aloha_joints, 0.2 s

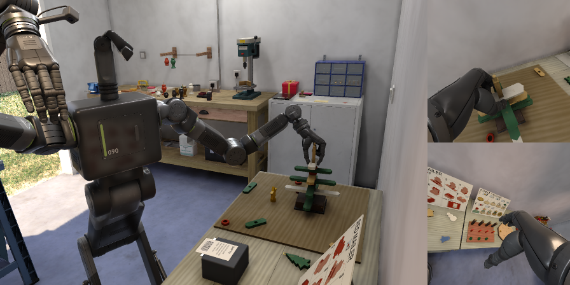R joints 123 45 -66 86 -95 111 -141, 438 -262 603, 0 0 -100, 100 0 0, 96, tips 15 -12 123, 21 106 124, 4 106 125, -13 107 122, -28 104 102. L joints 16 45 57 77 49 -96 -10, 345 671 206, 23 -37 -90, -86 -50 -1, 13, tips 16 -27 124, 15 -64 125, 7 -45 63, -10 -43 56, -22 -42 51. Torso joints 356. Base. Camera 1117 -381 739, -77 55 -33, 60 80 -4
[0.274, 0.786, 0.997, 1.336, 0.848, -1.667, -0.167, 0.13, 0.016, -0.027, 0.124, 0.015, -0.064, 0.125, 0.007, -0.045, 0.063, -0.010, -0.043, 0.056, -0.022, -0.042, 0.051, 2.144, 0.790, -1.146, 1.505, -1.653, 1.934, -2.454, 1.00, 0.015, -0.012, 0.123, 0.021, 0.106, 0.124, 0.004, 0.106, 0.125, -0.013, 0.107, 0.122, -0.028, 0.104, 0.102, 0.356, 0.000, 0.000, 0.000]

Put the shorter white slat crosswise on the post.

[0.273, 0.784, 0.995, 1.334, 0.845, -1.665, -0.168, 0.00, 0.016, -0.040, 0.121, 0.017, -0.050, 0.121, 0.007, -0.045, 0.063, -0.010, -0.043, 0.055, -0.021, -0.042, 0.051, 2.144, 0.788, -1.147, 1.504, -1.654, 1.934, -2.453, 1.00, 0.015, -0.012, 0.123, 0.021, 0.106, 0.124, 0.004, 0.106, 0.125, -0.013, 0.107, 0.122, -0.028, 0.104, 0.102, 0.356, 0.000, 0.000, 0.000]
